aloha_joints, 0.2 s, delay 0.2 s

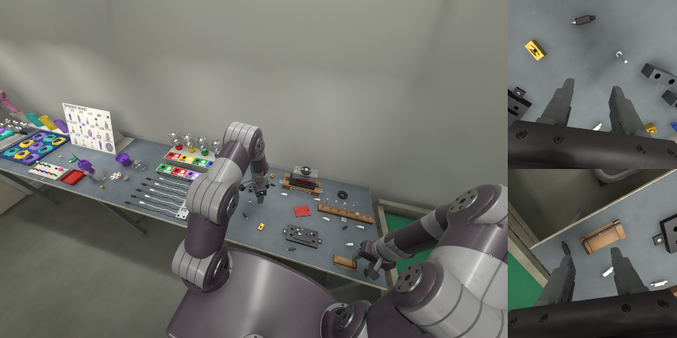R joints 23 27 30 117 4 7 -17, 327 -300 130, 0 1 -100, 18 98 1, 50. L joints 0 38 27 94 1 22 -55, 447 188 118, -1 -1 -100, 80 60 -1, 50. Torso joints 797. Base. Camera 14 30 869, 60 26 -76, 39 -92 0
[0.004, 0.663, 0.465, 1.641, 0.026, 0.380, -0.956, 0.53, 0.404, 0.465, 0.528, 2.035, 0.074, 0.118, -0.300, 0.54, 0.797, 0.000, 0.000, 0.000]

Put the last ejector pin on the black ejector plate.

[0.137, 0.751, 0.451, 1.552, -0.005, 0.392, -1.059, 0.53, 0.404, 0.465, 0.528, 2.036, 0.070, 0.117, -0.297, 0.54, 0.797, 0.000, 0.000, 0.000]
